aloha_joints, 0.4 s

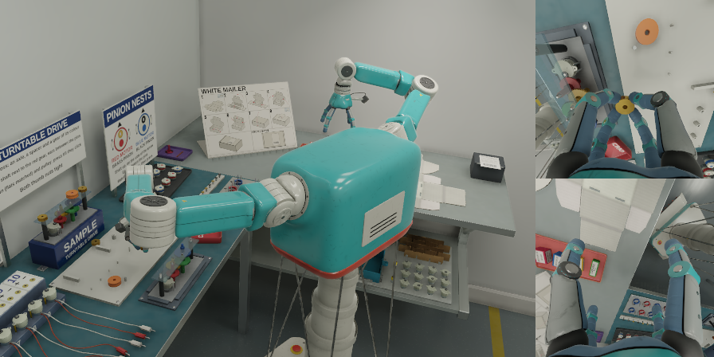R joints 72 97 -43 123 115 -101 -41, 341 -374 243, 1 1 -100, 0 100 1, 126, tips 0 -73 123, 72 0 123, 0 72 123, -72 0 123. L joints 21 99 -23 119 -84 81 94, 345 464 86, 0 1 -100, 46 89 1, 20, tips 0 17 122, 16 0 122, 0 -16 122, -17 0 123. Torso joints 363. Base. Camera -705 1066 925, 62 -64 -46, -70 -71 5
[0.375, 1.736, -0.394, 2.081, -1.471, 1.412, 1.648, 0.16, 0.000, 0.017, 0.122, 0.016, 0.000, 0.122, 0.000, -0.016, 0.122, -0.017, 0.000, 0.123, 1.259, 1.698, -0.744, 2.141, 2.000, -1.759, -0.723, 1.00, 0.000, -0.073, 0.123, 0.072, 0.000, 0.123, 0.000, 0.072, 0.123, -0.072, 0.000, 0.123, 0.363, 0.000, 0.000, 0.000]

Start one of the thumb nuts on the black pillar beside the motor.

[0.308, 2.259, -0.635, 2.251, -1.161, 0.946, 1.937, 0.04, 0.000, 0.002, 0.114, -0.007, 0.000, 0.109, 0.000, 0.007, 0.109, 0.007, 0.000, 0.108, 1.259, 1.698, -0.743, 2.143, 2.000, -1.759, -0.721, 1.00, 0.000, -0.073, 0.123, 0.072, 0.000, 0.123, 0.000, 0.072, 0.123, -0.072, 0.000, 0.123, 0.363, 0.000, 0.000, 0.000]
